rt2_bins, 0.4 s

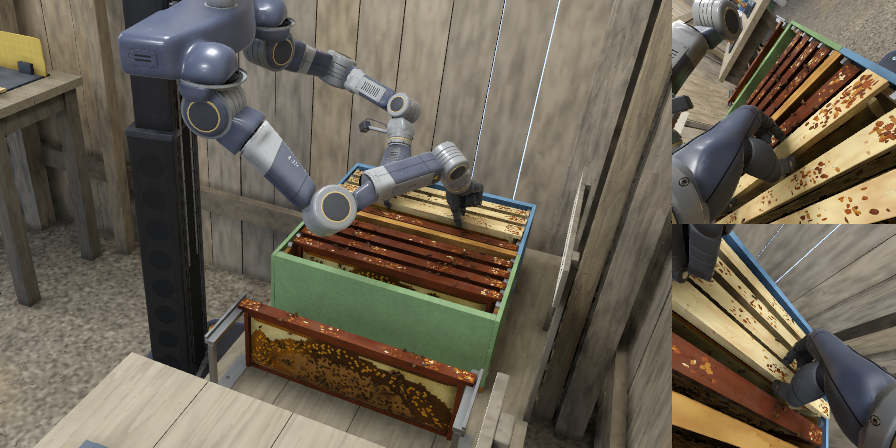R 609 61 187, 21 0 -98, 23 97 5, 10, tips 14 29 124, 15 64 125, 7 45 63, -10 43 56, -22 42 51. L 433 105 188, 19 -10 -98, 23 97 -5, 10, tips 14 -30 124, 15 -64 125, 7 -45 62, -10 -42 56, -22 -42 51. Base. Camera 477 -1337 983, -11 85 -52, 99 16 6

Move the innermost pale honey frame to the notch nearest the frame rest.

0 128 129 166 128 128 128 255 128 128 128 128 128 128 128 128 128 128 128 128 128 128 128 128 128 167 128 128 128 255 128 128 128 128 128 128 128 128 128 128 128 128 128 128 128 128 128 128
